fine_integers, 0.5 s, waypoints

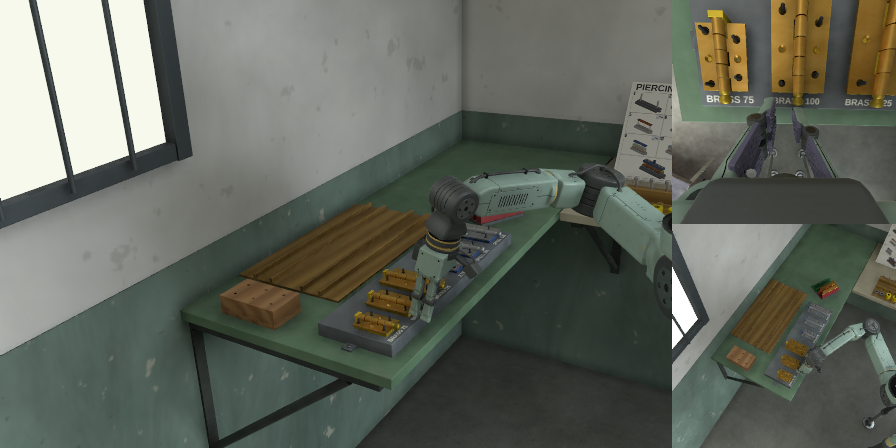R 700 51 57, 26 0 -97, 2 -100 0, 20. Base. Camera 93 1171 768, 54 -75 -38, -82 -56 -6
69972,5121,5719,-31129,-295,-4038,2046,0,0,0

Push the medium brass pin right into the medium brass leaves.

68983,5180,13367,-31104,-344,-4058,5989,-86,-32,0
